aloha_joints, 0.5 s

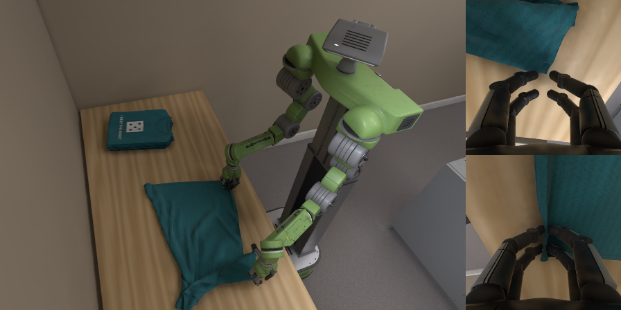R joints -11 -45 61 76 36 -111 57, 345 -144 817, 1 0 -100, 99 -16 1, 0, tips 18 -4 148, 18 13 147, -18 11 147, -18 -5 147. L joints 24 -30 65 59 38 -116 24, 400 340 839, 0 0 -100, -99 -16 0, 16, tips 18 16 145, 18 -16 145, -18 -15 145, -18 15 145. Torso joints 779. Base. Camera 787 706 2100, -31 -60 -74, -92 37 8
[0.416, -0.528, 1.142, 1.034, 0.669, -2.020, 0.417, 0.13, 0.018, 0.016, 0.145, 0.018, -0.016, 0.145, -0.018, -0.015, 0.145, -0.018, 0.015, 0.145, -0.199, -0.790, 1.068, 1.324, 0.631, -1.944, 0.995, 0.00, 0.018, -0.004, 0.148, 0.018, 0.013, 0.147, -0.018, 0.011, 0.147, -0.018, -0.005, 0.147, 0.779, 0.000, 0.000, 0.000]

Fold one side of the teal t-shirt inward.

[0.340, -0.568, 1.209, 1.061, 0.711, -2.099, 0.406, 0.36, 0.018, 0.030, 0.147, 0.018, -0.031, 0.147, -0.018, -0.030, 0.147, -0.018, 0.030, 0.147, -0.198, -0.788, 1.065, 1.320, 0.632, -1.943, 0.995, 0.00, 0.019, 0.025, 0.130, 0.018, -0.026, 0.123, -0.018, -0.026, 0.123, -0.018, 0.031, 0.122, 0.778, 0.000, 0.000, 0.000]
